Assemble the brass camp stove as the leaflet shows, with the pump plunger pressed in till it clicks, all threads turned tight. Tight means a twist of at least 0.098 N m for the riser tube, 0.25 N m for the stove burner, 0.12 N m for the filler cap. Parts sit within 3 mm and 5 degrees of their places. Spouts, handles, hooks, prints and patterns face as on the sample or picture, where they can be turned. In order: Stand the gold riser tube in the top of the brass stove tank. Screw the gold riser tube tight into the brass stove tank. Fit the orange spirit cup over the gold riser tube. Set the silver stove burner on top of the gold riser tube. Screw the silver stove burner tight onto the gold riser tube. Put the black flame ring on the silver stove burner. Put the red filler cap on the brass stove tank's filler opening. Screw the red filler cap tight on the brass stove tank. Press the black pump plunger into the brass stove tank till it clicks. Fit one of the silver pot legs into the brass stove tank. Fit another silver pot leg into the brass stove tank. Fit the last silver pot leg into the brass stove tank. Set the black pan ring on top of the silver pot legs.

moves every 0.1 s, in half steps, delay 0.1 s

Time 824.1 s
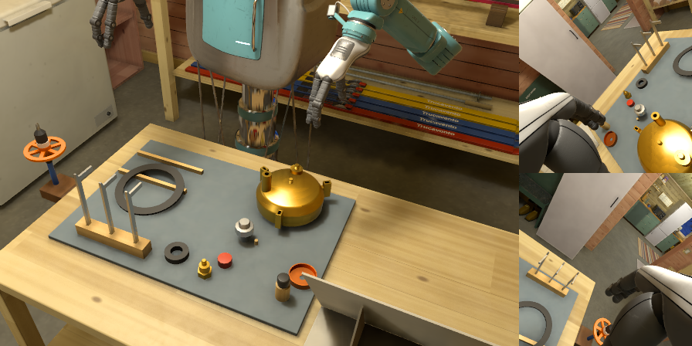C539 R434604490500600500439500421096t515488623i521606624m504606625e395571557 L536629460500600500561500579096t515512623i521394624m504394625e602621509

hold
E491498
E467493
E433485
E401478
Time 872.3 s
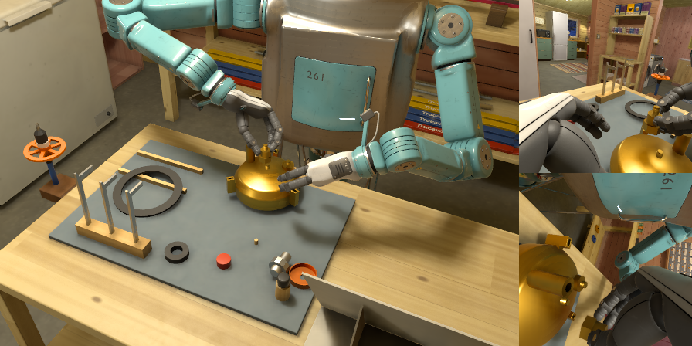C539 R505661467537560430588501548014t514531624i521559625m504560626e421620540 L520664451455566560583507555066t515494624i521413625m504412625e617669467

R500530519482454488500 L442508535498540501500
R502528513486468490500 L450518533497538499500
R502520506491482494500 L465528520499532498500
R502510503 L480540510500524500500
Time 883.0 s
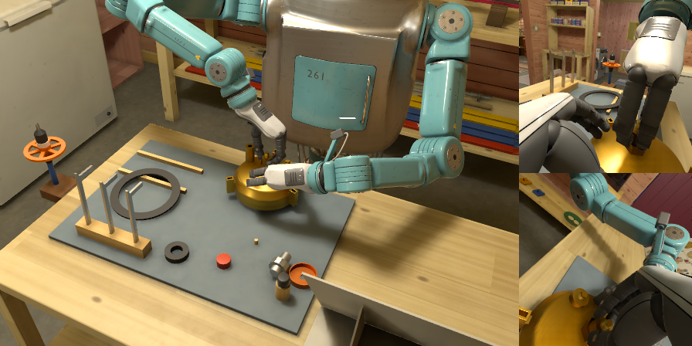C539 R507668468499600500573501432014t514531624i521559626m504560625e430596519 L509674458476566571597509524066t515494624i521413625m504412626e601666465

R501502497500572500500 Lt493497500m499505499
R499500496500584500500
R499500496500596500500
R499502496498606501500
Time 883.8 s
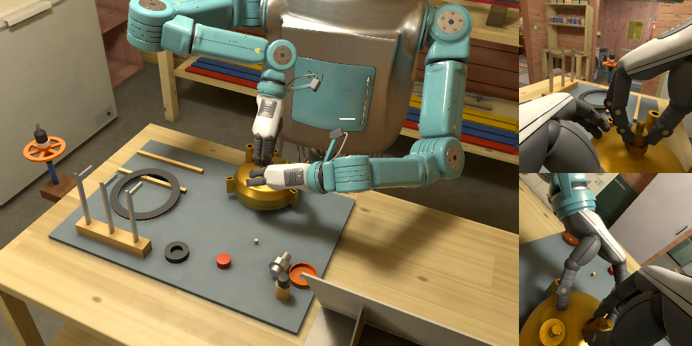C539 R507668467501600500447501415014t514531624i521559626m504560625e450602494 L509674458477566572597508523066t515494624i521413625m504413625e601666464

R499500498501600502500e599432454
R499500498501564502500
Re525482491
hold
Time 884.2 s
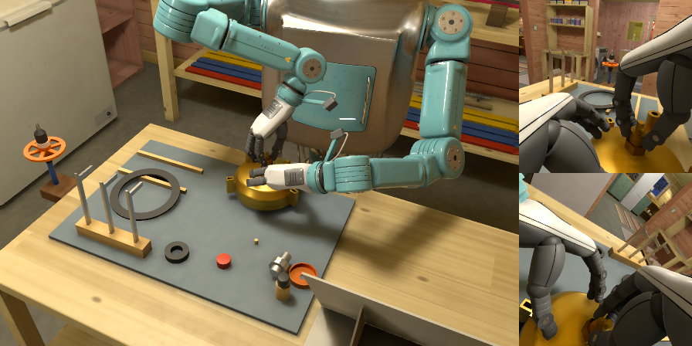C539 R507668467500600500414500449014t513531624i521559626m504560625e463593488 L509674458477566572597509523066t515494624i521413625m504413625e601666464

R500500500500500500500t503509498i500493498m500498500
Lm499505500
hold
R499500498500498500500t501504499i499496499m500499499
R499500498500494500500t499500500i499500500m500500499
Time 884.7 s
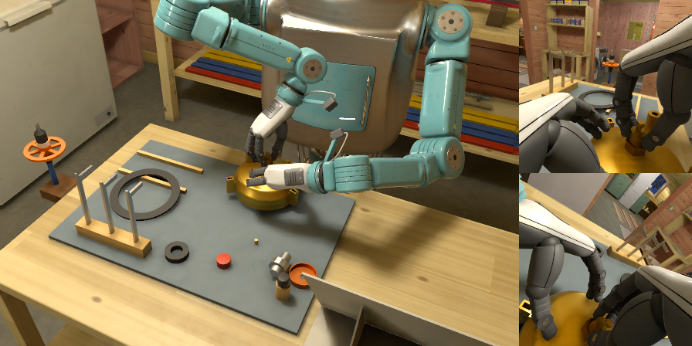C539 R507668467500600500414500449014t514531624i522559626m504561625e463593488 L509674458477566571597509523066t515494624i521413625m504413625e601666464

R499502498500492500500t500499500i500501500m500501500 Lt494497499
R500502500500490500500t500499500i500502500m500502500
R500500500500476500500t500498500i500502500m500503500
R500500500502454499500t500497500i500503500m500504500 Lt494496500
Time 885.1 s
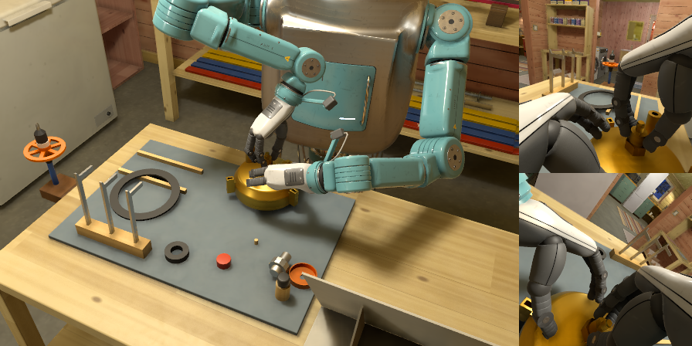C539 R507668467500600499418499443018t514529625i521561626m504562625e461592489 L509674458477566571597509523066t515494624i521413625m504413625e601666464

R500502500502428499500t501495499i500506499m500504500
R500502500500408500500t501498499e435490550
R499500503500398500500t501499500
R499500503500394500500m501501500e412498581
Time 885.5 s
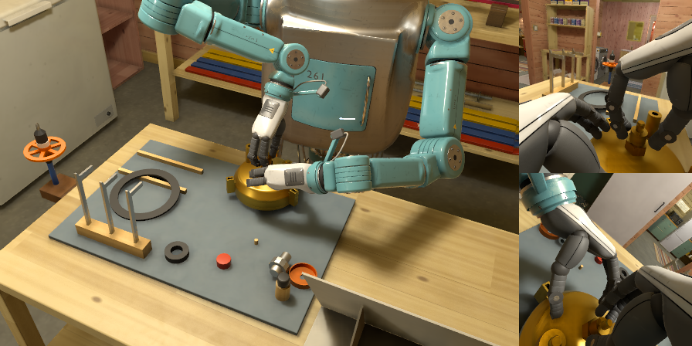C539 R507668467500600500460500408026t514526624i521567625m504566625e448591499 L509674458477566571597509523066t515494624i521413625m504413625e601666464

R499500503500394500500
R498500501500394500500
R498500501502404499500e456492567 Lt495496500m499504500
R497500499502418499500
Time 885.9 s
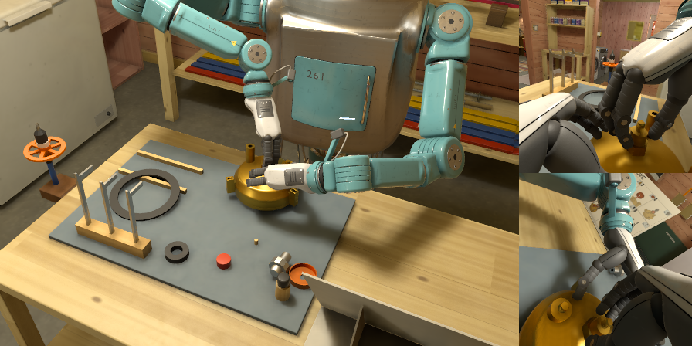C539 R507668468499600500535500406027t514526624i521568625m504567625e434591515 L509674458477566571597509523066t515494624i521413625m504413625e601666464

R500500500502428499500e510448520
R499500498502436499500
R497498495499448498500
R498498494497456499500e494512499
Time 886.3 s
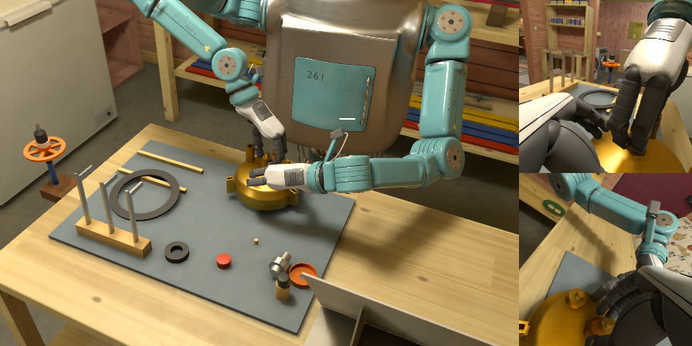C539 R507668468500600500578501438027t515526624i521568625m505567625e438581517 L509674458477566571597509523066t516494625i521413625m504413625e601666464

R499502498500456500500e468562499
R498502501500456500500e466582499
R498500501500442500500e472594490
R498502501500418500500e490600473 Lt495496499
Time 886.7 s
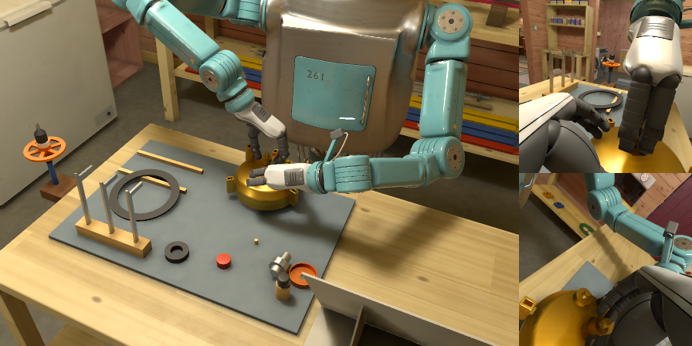C539 R506668468499600500592501462027t515526624i521568625m505567625e432596516 L509674458477566571597509523066t516494625i521413625m504413625e601666464

R497502499502402499500
R499500498500396500500
R499498498500394500500
R497500499500392500500e560514427
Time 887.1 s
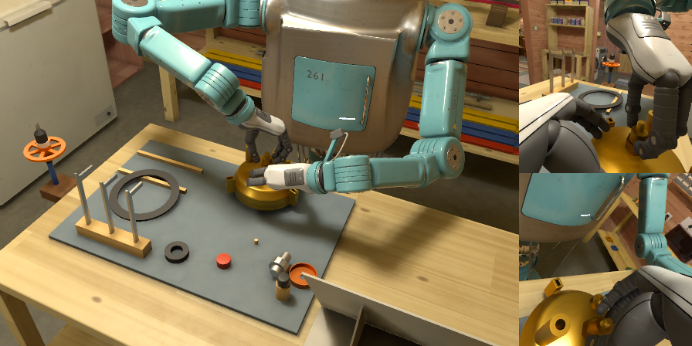C539 R506668468500600500592500539027t515526624i521568625m505567625e437608505 L509674458477566571597509523066t516494624i521413625m504412625e601666465

R497502499500392500500
R498502497498392501500e572502434
R498502497499416503500 Lt495496500
R498500497499458503500 Lm498504499
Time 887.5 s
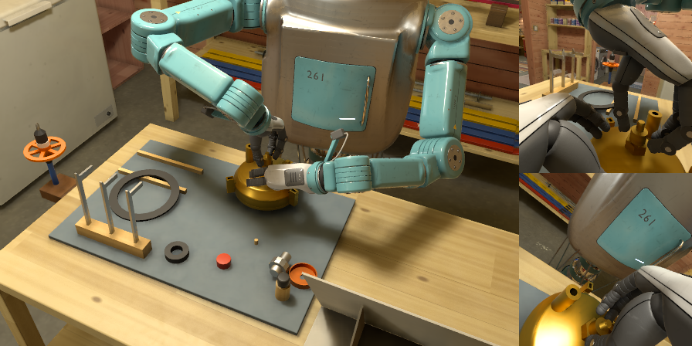C539 R506668468500600500543500590027t515526624i521568625m505567625e450609493 L509674458477566571597509523066t516494624i521413625m504412625e601666464

hold
hold
Lm498505500
Rt501503500i500498500m500498500
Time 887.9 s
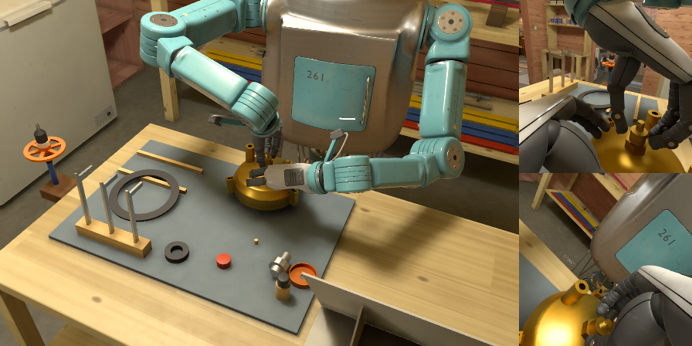C539 R506668468500600500539500592026t515526624i521567625m505567625e451609492 L509674458477566571597509523066t516494624i521413625m504412625e601666464

R500502500500504500500t501506500i500496500m500496500
R500502500500510500500m500496500 Lt495496501
R500500500500522500500t500505500i500496500m500495500
R500500500500536500500t500499500i500496500m500495500e478498517
R500502500500566500500t500499500i500496500m500495500
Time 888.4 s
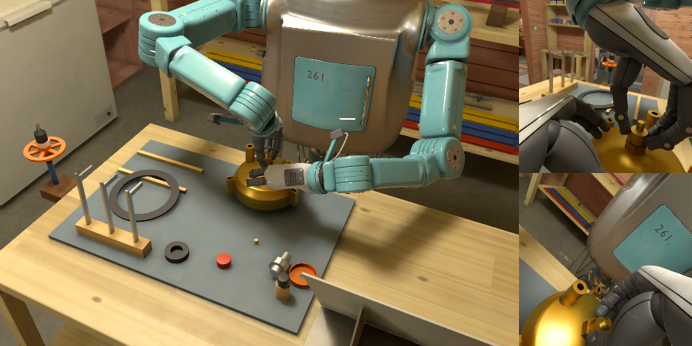C539 R506668468500600500552501585017t515530625i521563625m505562625e448609494 L509674458477566572597509523066t516494625i521413625m504413625e601666464

R500502500500592500500i500496500m499500500e439492557 L502514499499498498500
R498500501499606498500t500503500i500501500m499500500 Lt494496499m498505500
R500500500499610498500t501508498i500498499m500498499e436482578
R502502499499610498500t501512497i500495498m500495498
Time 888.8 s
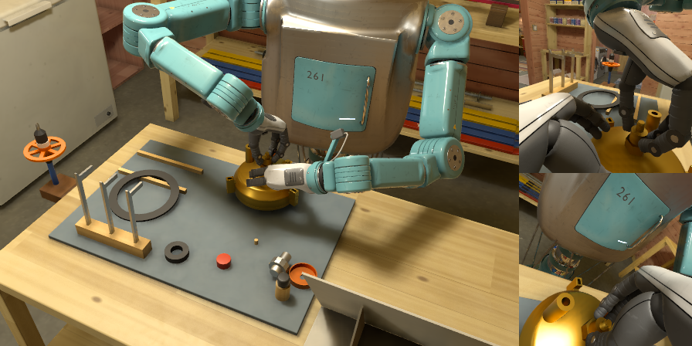C539 R506668468499600500592501539017t515530625i521561625m504561626e436607507 L509674458477566571597509523066t516494625i521413625m504413625e601666464

R502502499501606497500t501513496i499492498m501494498e460466567 Lt495496499
R502500499501592497500i499493498e480452546
R501500497500576500500t501512496i499493498
R501500497500566500500m500494498 Lm499504501
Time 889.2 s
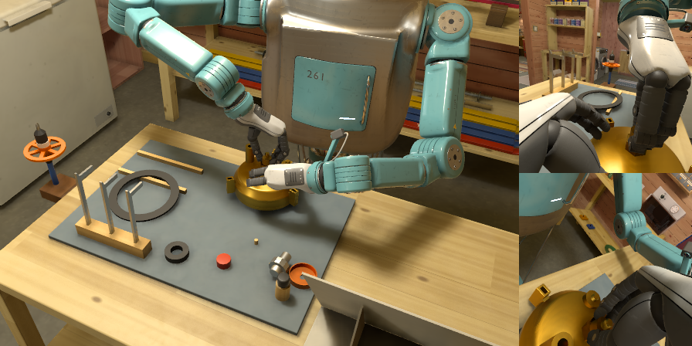C539 R507668468499600500593501464013t515532624i521560625m504561626e431598517 L509674458476566571597509523066t516494624i521413625m504413625e601666464

R500502500502564499500e504472509
R502502499502564499500e494506506
R502502499502564499500e489538502 Lm498504500e501506502
R499502498500570500500e492550491 Le501508502
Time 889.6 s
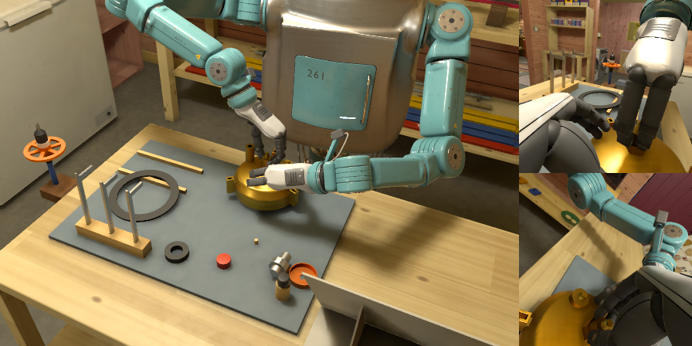C539 R507668468499600500572500430013t514532624i521559625m504561625e430598519 L509674458476566571597509524066t516494624i521413625m504413626e601666464

R498502497500584500500
R499502496500596500500
R499502496500604500500
R499502496500610500500e572502405
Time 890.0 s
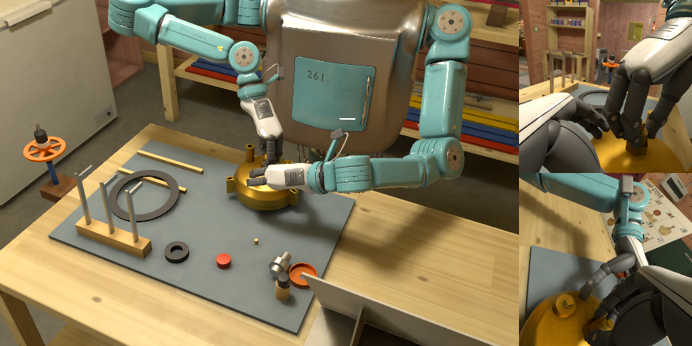C539 R507668468500600500509500400013t515532624i521559625m504561625e435603509 L509674458476566571597509523066t516494624i521413625m504413626e601666465

R498502497500612500500
R498502497501610502500e596490413
R499502498501610502500e608456427
R497500499502604503500e602434448 Lt494496501
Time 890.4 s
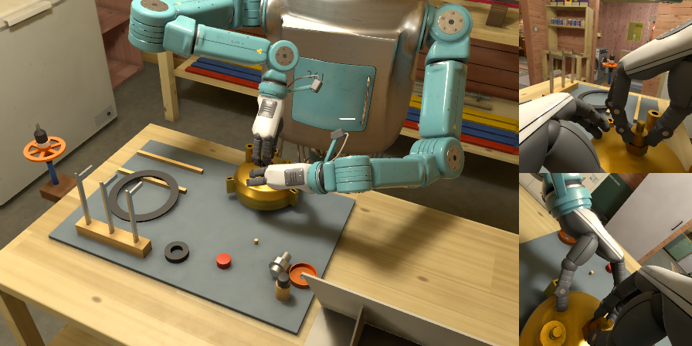C539 R507668467501600500435500424013t515532624i521559625m504561625e454599492 L509674458476566571597509523066t516494624i521413625m504413625e601666465

R497500499501568502500e565452475
R498500501501528502500 Lm498504499
Rt501510498i500495498 Lm498504499
Rt501508498i500496498m501495498 Lt494497499
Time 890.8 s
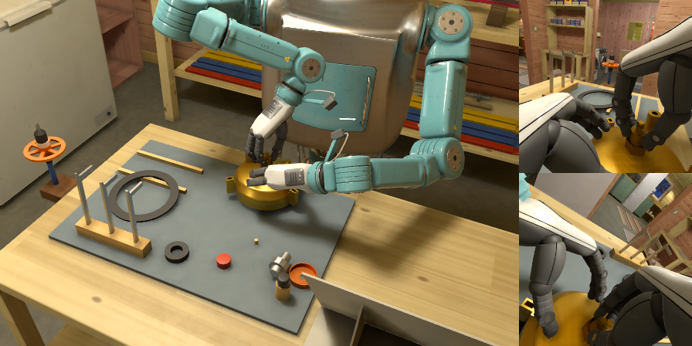C539 R507668467500600499415500447013t515532624i521560625m504560626e462593488 L509674458477566571597509523065t516493625i521413625m504413625e601666464

Rt501509498i500495498
R500500500500498500500t500505499i500497499m500497499
R500500500500494500500t499500500i499500500m499500500
R500500500500490500500t500499500i500501500m499501500 Lm498503500
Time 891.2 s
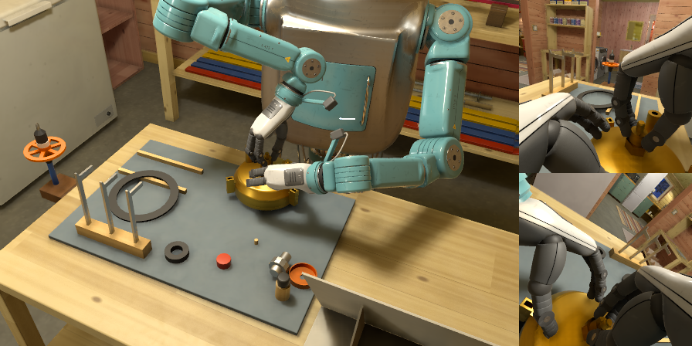C539 R507668467500600499416500445015t515531624i521560625m504561626e462593488 L509674458477566571597509523066t516494625i521413625m504413625e601666464

R499500498502490499500t500498500i500501500m500502500
R499502498502478499500t500498500i500502500m500502500
R500502500500456500500t500497500i500503500m500503500
R498500501500432500500t500496500i500504500m500504500e453488533
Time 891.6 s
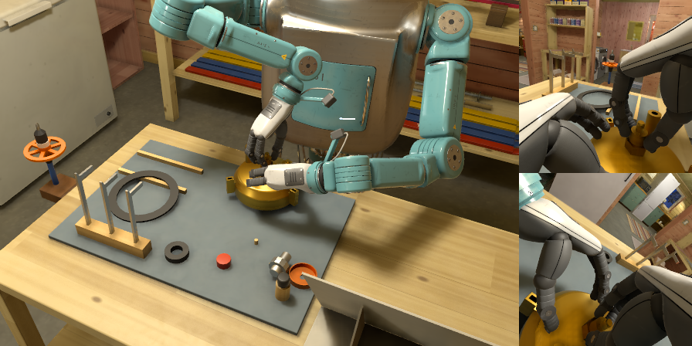C539 R507668467500600500428500431019t515529624i521563625m503563626e458593491 L509674458477566571597509523066t516494625i521413625m504413625e601666465

R500500500500410500500t500498500m500505500
R498500501500400500500i500502500e418492568
R499502503500396500500i500502500 Lm498503501
R499500503500394500500m501500500e421500587
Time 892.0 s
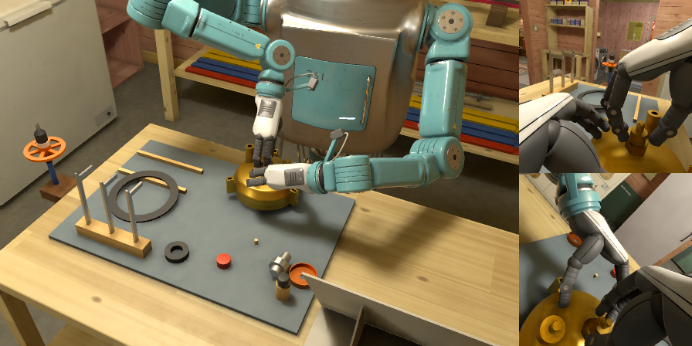C539 R507668468499600500498500400025t515527624i521566625m503568626e443591503 L509674458477566571597509523066t516494625i521413625m504413625e601666465

R498500501502394499500 Lt494497499
R498500501502404499500 Lm499503500
R497500499501420497500e481478544
R499500498502430499500e511452517
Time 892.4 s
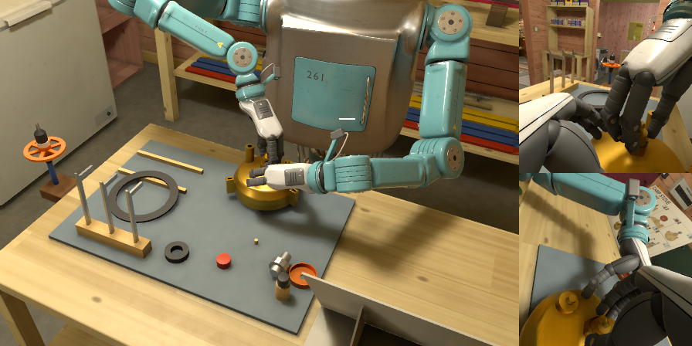C539 R507668468499600501559501420026t515527624i521567625m504567626e434589517 L509674458476566571597509524066t516494624i521413625m504413625e601666465

R499500498500436500500e530434502
R498500497499446498500e526456495
R497498495499456498500e497506499 Lt494497500m498503501
R498500497500458500500e471554502
